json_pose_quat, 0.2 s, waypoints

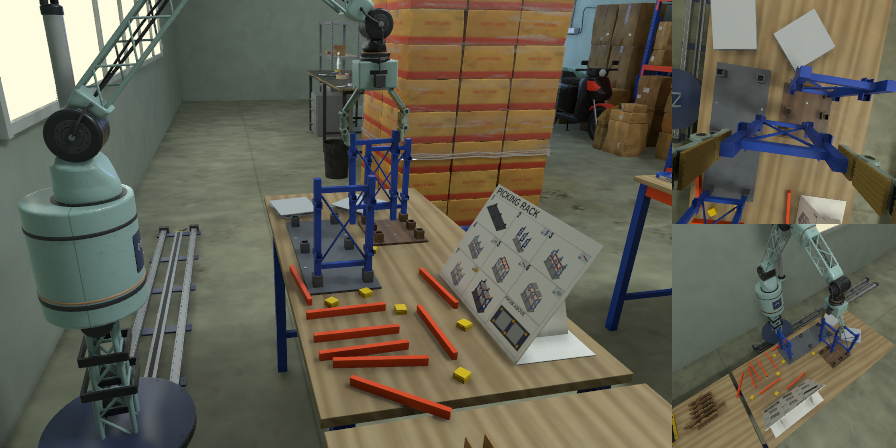R 863 -36 330, 3 1 -100, 100 -8 3, 157. Base. Camera 294 -1469 658, 28 89 -37, 96 -29 1
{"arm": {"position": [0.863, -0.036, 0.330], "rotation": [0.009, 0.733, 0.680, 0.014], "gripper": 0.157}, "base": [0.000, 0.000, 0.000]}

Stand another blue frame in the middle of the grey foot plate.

{"arm": {"position": [0.809, -0.056, 0.333], "rotation": [0.000, 0.734, 0.680, 0.001], "gripper": 0.147}}
